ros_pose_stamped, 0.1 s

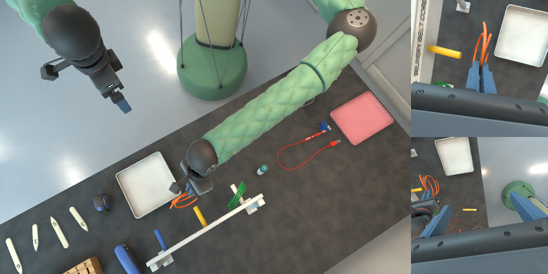R 864 -102 1308, -1 0 -100, -70 -71 0, 110. L 1039 109 1034, 35 -14 -92, -72 -67 -17, 5. Camera 1116 175 1896, -29 -6 -96, -19 98 0
right_pose: {position: {x: 0.8636, y: -0.1016, z: 1.3076}, orientation: {x: -0.925, y: 0.380, z: 0.004, w: 0.001}}
right_gripper: {position: 0.1100}
left_pose: {position: {x: 1.0388, y: 0.1091, z: 1.0343}, orientation: {x: -0.892, y: 0.408, z: -0.195, w: 0.008}}
left_gripper: {position: 0.0045}

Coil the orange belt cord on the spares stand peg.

right_pose: {position: {x: 0.8638, y: -0.1016, z: 1.3074}, orientation: {x: -0.925, y: 0.380, z: 0.004, w: 0.001}}
left_pose: {position: {x: 1.0503, y: 0.1201, z: 1.0335}, orientation: {x: -0.892, y: 0.408, z: -0.194, w: 0.008}}
left_gripper: {position: 0.0000}
